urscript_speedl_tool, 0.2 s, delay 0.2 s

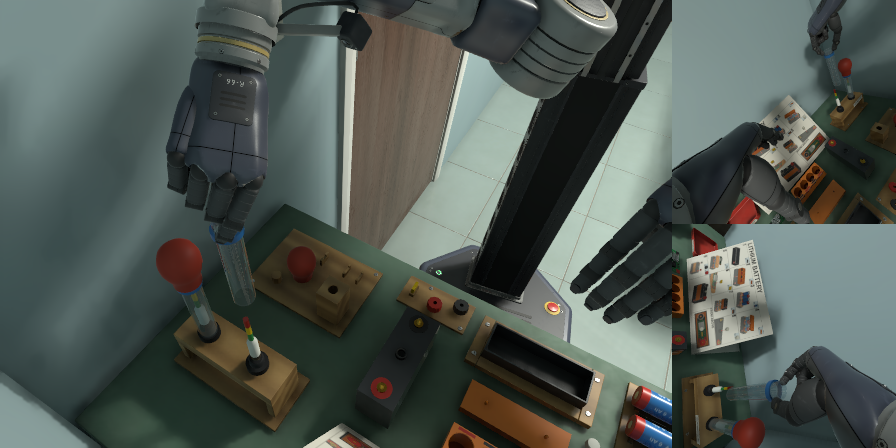R -104 330 290, -33 94 -7, 15 -2 -99, 11, tips 15 30 124, 15 66 125, 7 45 63, -11 42 56, -22 41 51. L 266 342 251, -16 99 3, 79 11 60, 96, tips 15 12 123, 21 -106 124, 4 -106 125, -13 -107 122, -28 -104 102. Base. Camera 1524, 1 76 65, 100 -1 0

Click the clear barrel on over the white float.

speedl(in_tool([0.007, 0.005, 0.024, 0.00, -0.01, -0.05]), a=5) # right
rq_move(255) # right
set_thumb([0.000, 0.000, 0.000]) # right
set_index([0.000, 0.000, 0.000]) # right
set_middle([0.000, 0.000, 0.000]) # right
set_ring([0.000, 0.000, 0.000]) # right
set_little([0.000, 0.000, 0.000]) # right
speedl(in_tool([-0.009, 0.003, -0.003, 0.00, 0.00, 0.00]), a=5) # left
rq_move(0) # left
set_thumb([0.000, 0.000, 0.000]) # left
set_index([0.000, 0.000, 0.000]) # left
set_middle([0.000, 0.000, 0.000]) # left
set_ring([0.000, 0.000, 0.000]) # left
set_little([0.000, 0.000, 0.000]) # left
set_base([0.000, 0.000, 0.00])
